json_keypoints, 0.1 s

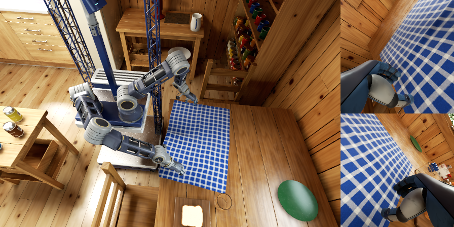R 507 466 56, 0 0 -100, 17 99 0, 44, tips 12 11 104, 17 68 105, 3 68 105, -10 68 102. L -16 538 54, 0 0 -100, -14 -99 0, 45, tips 13 -10 105, 17 -68 105, 4 -68 106, -10 -68 102. Camera 866 434 1116, -59 -3 -81, -9 100 2
{"right": {"points": [506.3, 465.6, 175.8, 501.1, 434.1, 55.7, 512.1, 497.6, 55.9], "thumb": [12.4, 10.6, 104.1], "index": [17.4, 67.5, 105.1], "middle": [3.3, 67.7, 105.1], "ring": [-10.2, 68.1, 102.0]}, "left": {"points": [-15.9, 537.7, 174.3, -21.0, 505.6, 54.4, -11.7, 569.6, 54.2], "thumb": [12.7, -10.3, 104.8], "index": [17.3, -67.6, 105.4], "middle": [3.9, -67.6, 105.7], "ring": [-10.4, -68.3, 102.4]}}

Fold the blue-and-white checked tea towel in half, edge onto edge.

{"right": {"points": [521.1, 499.7, 177.2, 516.4, 468.2, 57.1, 526.9, 532.1, 57.4], "thumb": [12.7, 10.4, 104.0], "index": [17.5, 67.0, 105.2], "middle": [3.3, 67.6, 105.1], "ring": [-10.2, 68.2, 102.0]}, "left": {"points": [-27.6, 582.5, 176.0, -32.2, 550.2, 56.1, -22.4, 613.7, 55.9], "thumb": [12.6, -10.5, 104.8], "index": [17.1, -67.9, 105.4], "middle": [3.6, -67.4, 105.7], "ring": [-10.4, -67.6, 102.3]}}
